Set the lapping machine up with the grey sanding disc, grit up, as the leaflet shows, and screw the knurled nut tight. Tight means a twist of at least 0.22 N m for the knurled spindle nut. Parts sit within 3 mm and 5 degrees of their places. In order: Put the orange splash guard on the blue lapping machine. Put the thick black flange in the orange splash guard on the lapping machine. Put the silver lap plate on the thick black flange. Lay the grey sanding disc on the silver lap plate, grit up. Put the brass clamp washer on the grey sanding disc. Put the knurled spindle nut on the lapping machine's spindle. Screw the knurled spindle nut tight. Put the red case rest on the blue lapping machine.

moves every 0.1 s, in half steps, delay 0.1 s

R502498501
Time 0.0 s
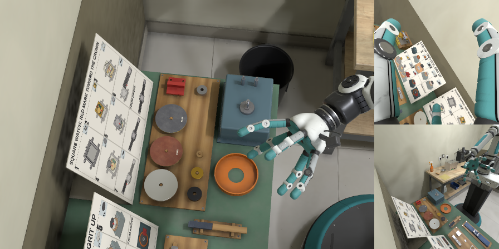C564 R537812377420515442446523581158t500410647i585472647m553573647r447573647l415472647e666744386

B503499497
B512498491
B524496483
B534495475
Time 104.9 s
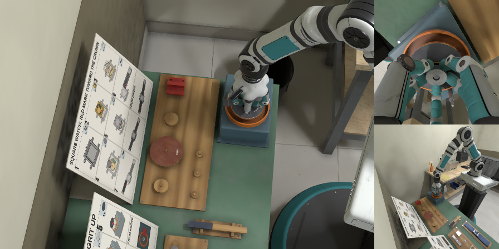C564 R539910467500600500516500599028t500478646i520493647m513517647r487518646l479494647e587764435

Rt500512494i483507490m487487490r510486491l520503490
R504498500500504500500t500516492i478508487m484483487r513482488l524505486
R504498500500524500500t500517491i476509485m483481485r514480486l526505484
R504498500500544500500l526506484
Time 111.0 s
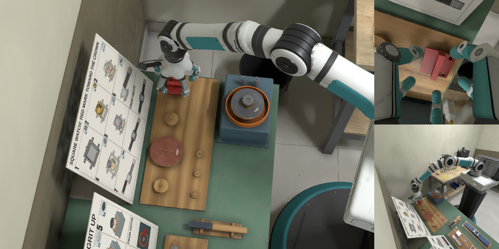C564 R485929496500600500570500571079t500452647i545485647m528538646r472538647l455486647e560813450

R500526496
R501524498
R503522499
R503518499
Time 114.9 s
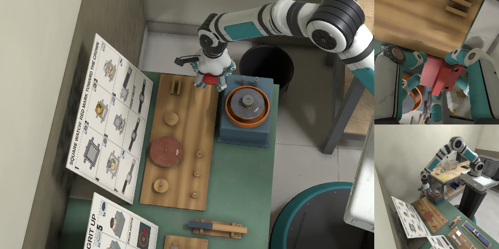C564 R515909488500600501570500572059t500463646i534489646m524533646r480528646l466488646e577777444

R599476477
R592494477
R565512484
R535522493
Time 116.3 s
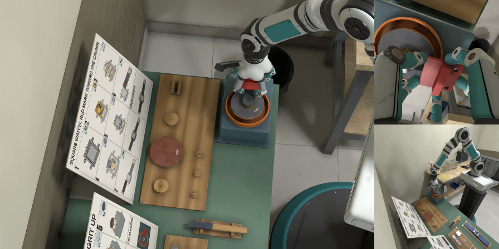C564 R541908482500600500570499572059t500463646i534489646m524533646r480528646l465489646e590765441

R503506499
R503506499
R503508499
R502508501
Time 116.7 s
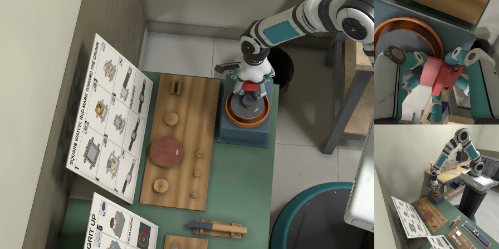C564 R541910481500600500570499572059t500463646i534489646m524533646r480528646l465489646e588766442

R502508501
R502506501t501508498i486508494m488486494r510489495l511507496
hold
hold
Rt500504499i493504498m494492498r505494498l505504499
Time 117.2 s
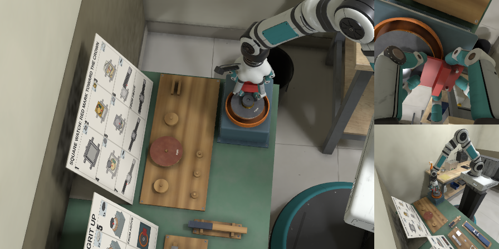C564 R541911481500600500570500572059t500463646i534490646m524534647r479529647l465489646e588767442

Rt500500499i500499500m500499500r500499500l501500500
Rt500499500m501500500r500500499l499500500
Rt500499500i501500500
Rt500499500m500500499r500501500l499500500
Ri501500500m500501500l498500500
Rt500495500i505498499m503504500r497504500l494498500
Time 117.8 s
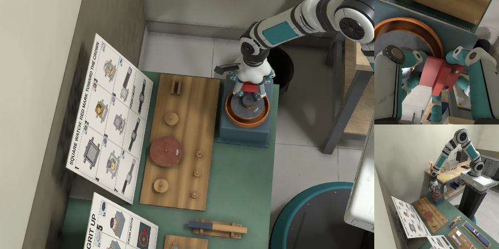C564 R541911481500600500570500572064t500461646i536489647m526535647r478530647l464488646e588767442

Rt500490501i510496500m504506500r494508500l490497501
R503500499500502500500t500489501i508497500m503505500l489497501
Rt500490500m501502500r496505500l490497501
Rt500493500m499499500l492498501
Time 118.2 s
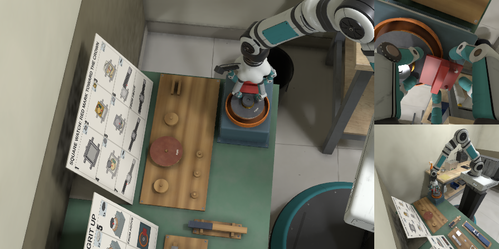C564 R541911482500600500570500571079t500452646i544486646m529540647r473537647l457486646e588767442

Rm499498500l494499501
R503496499t500503500l499500500
R503476499i495502499m497496499r503495499l505502500
R504452497501500503500t500509499i489504498m494491498r507490498l513504498
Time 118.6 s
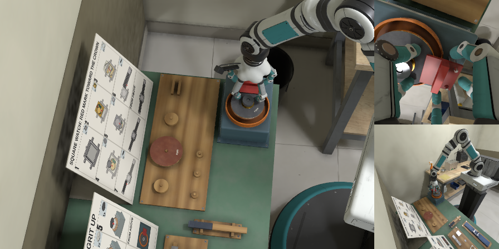C564 R541911481501600500570500571081t500449646i544485646m528538647r472538647l453485646e588767442

R510436494500500513500t500512498i484505496m490486496r510486496l518506496
R515432492499500524500t500501501i504499501m502503501r497504501l498499501
R519442489497500532500r494508502l492497502
R520454488498500535500
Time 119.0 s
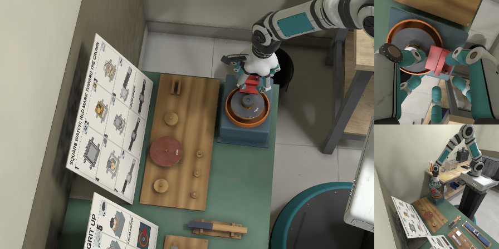C564 R543897480487599500570509571064t500457646i536488645m523532645r477531645l463488645e597758436

R519462489498500535500t500498500
R519466489498498535500i502499500
R519468489499500533500
R519468489499500533500
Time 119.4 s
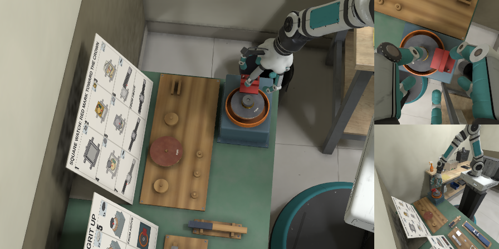C564 R546889477462592499564528571077t500453647i544486647m527538647r473538647l456486647e610752431

R519470489498500535500
R519470489500500536500
R517470489500500536500
R517470489500498536500
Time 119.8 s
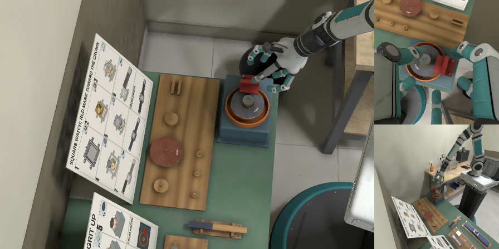C564 R550881475436577498554546571078t500453647i544486646m527538647r472538647l456485647e619748427

R516472490499498533500
R515474492498500530500
R513478493499500524500
R509486496500500518500
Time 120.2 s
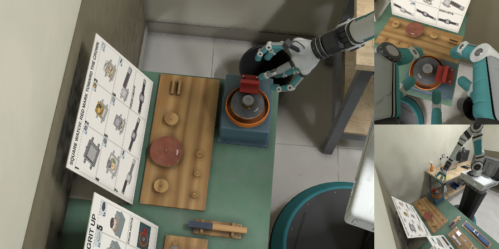C564 R552875473422562498543556570078t500453647i544486646m527538647r472538647l456485647e622748428

R505494496499500511500
R501498498
R500498500
hold
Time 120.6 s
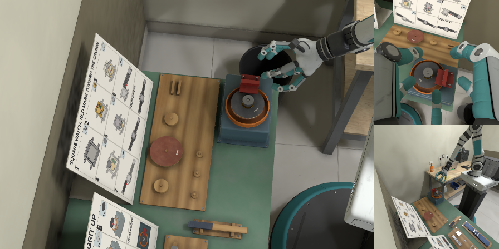C564 R553874472418557497539559570078t500453647i544486646m527538647r472538647l456485647e623748430

hold
hold
hold
hold
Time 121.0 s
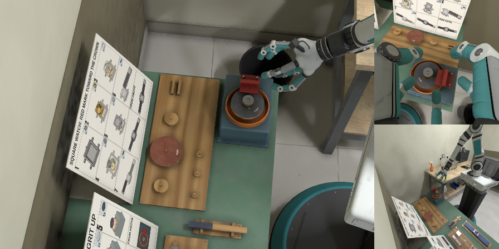C564 R553874472418557497539559570078t500453647i544486646m527538647r472538647l456485647e623748430

hold
hold
hold
hold
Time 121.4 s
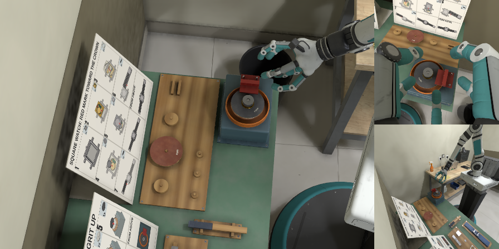C564 R553874472418557497539559570078t500453647i544486646m527538647r472538647l456485647e623748430

done
